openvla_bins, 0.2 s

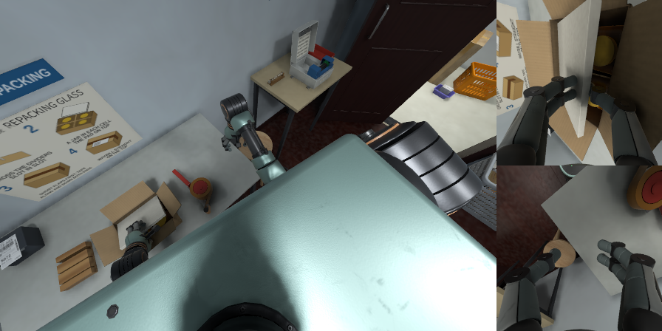R -51 -90 749, -2 42 91, -98 19 -11, 55, tips 0 -37 146, 12 35 146, -12 35 146. L -419 252 658, -44 -11 89, 52 78 35, 8, tips 0 15 147, 12 -10 145, -12 -10 145. Base. Camera 861, 0 -44 -90

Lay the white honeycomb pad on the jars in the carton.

128 128 128 128 128 128 111 128 128 128 128 128 128 128 128 128 129 130 130 117 138 126 0 128 128 128 128 128 128 128 127 129 128 128 128
